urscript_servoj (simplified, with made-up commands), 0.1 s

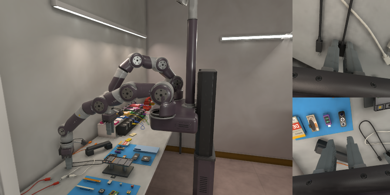R joints -35 39 29 81 0 32 36, 416 58 968, 0 0 -100, 2 100 0, 24. L joints 5 89 13 29 0 49 21, 595 237 812, 0 -1 -100, -44 90 -1, 15. Torso joints 827. Base. Camera -110 1060 1408, 27 -94 -20, -96 -28 -1
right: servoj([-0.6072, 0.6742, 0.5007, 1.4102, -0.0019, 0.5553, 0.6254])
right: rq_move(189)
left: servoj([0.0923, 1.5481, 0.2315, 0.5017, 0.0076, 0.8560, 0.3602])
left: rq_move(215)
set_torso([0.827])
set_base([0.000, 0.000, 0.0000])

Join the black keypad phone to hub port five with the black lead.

right: servoj([-0.6070, 0.6747, 0.4997, 1.4091, -0.0014, 0.5572, 0.6248])
left: servoj([0.0918, 1.5567, 0.2276, 0.4969, 0.0108, 0.8567, 0.3583])
left: rq_move(255)
set_base([0.000, 0.000, 0.0001])
